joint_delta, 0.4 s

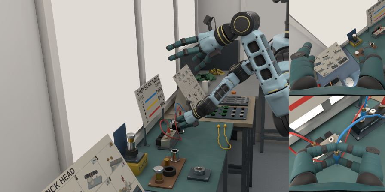R joints 55 26 -94 87 4 -77 -149, 574 -140 91, 73 -29 -62, -51 -83 -22, 0, tips 19 -6 109, 19 7 109, -19 10 108, -19 -10 108. L joints -7 63 68 122 -87 92 -117, 394 439 559, 85 -21 -48, -43 -80 -41, 112, tips 19 66 131, 19 -66 131, -19 -66 131, -19 66 131. Torso joints 803. Base. Camera 147 1458 737, 35 -90 -27, -94 -34 -7

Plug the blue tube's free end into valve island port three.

R519504420477323532515500t500508494i500487490m500491493r500510492 B500500500
